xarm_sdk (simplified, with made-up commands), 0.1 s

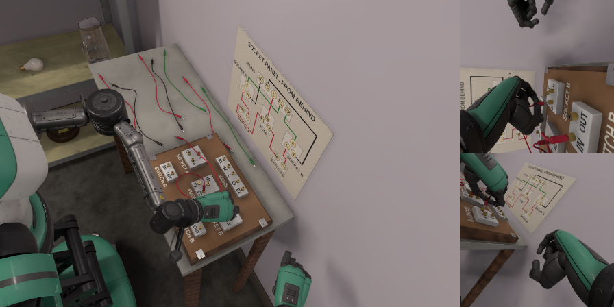R 618 -362 69, 41 40 -82, 58 58 57, 5, tips 18 32 107, 18 62 108, 6 44 74, -10 40 66, -22 39 60. L 564 -141 81, 49 49 -72, -80 58 -15, 0, tips 17 -37 106, 19 -54 108, 7 -45 62, -10 -42 56, -22 -42 51. Base. Camera 313 -462 900, 35 46 -82, 87 -48 10
right.set_servo_cartesian([617.6, -362.1, 69.2, 145.0, 0.0, 134.9])
right.set_gripper_position(48)
right.move_thumb(17.6, 32.1, 106.5)
right.move_index(18.2, 61.7, 107.9)
right.move_middle(6.3, 43.5, 74.2)
right.move_ring(-9.7, 40.3, 66.2)
right.move_little(-21.6, 39.0, 59.6)
left.set_servo_cartesian([563.7, -141.3, 80.8, -168.5, 42.6, -117.9])
left.set_gripper_position(0)
left.move_thumb(17.2, -36.5, 105.8)
left.move_index(18.8, -53.9, 108.0)
left.move_middle(6.7, -44.9, 62.4)
left.move_ring(-10.4, -42.1, 56.1)
left.move_little(-21.9, -41.7, 51.2)
base.move(0.0, 0.0, 0.0)

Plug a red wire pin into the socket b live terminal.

right.set_servo_cartesian([617.6, -362.4, 69.7, 145.0, 0.1, 134.9])
right.set_gripper_position(49)
right.move_thumb(17.6, 32.0, 106.6)
right.move_index(18.2, 62.1, 107.6)
right.move_middle(6.6, 43.6, 74.0)
right.move_ring(-9.8, 40.4, 66.3)
right.move_little(-21.4, 39.0, 59.6)
left.set_servo_cartesian([561.1, -146.5, 80.9, -164.6, 39.0, -115.8])
left.move_thumb(18.5, -41.9, 103.2)
left.move_index(19.7, -48.8, 105.0)
left.move_middle(6.7, -45.1, 63.1)
left.move_ring(-10.1, -42.0, 56.1)
left.move_little(-21.3, -41.1, 51.3)
base.move(0.0, -0.1, 0.0)
